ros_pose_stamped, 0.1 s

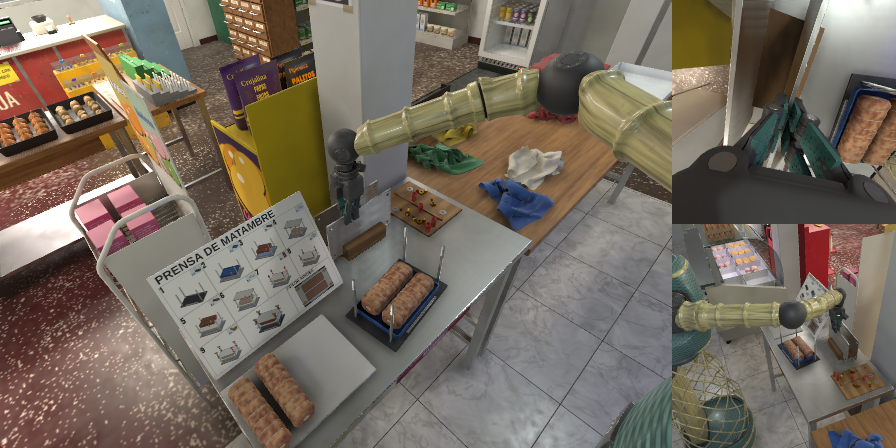R 885 -199 1008, -1 0 -100, -100 3 1, 5. Base. Camera 275 301 1722, 59 -43 -69, -65 -76 -8
pose: {position: {x: 0.8847, y: -0.1994, z: 1.0075}, orientation: {x: 0.695, y: -0.719, z: -0.003, w: 0.002}}
gripper: {position: 0.0048}
base: {forward: 0.0000, left: 0.0000, turn_left: 0.000}

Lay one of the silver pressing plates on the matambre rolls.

pose: {position: {x: 0.8849, y: -0.1999, z: 1.0127}, orientation: {x: 0.694, y: -0.720, z: -0.002, w: 0.002}}
gripper: {position: 0.0004}
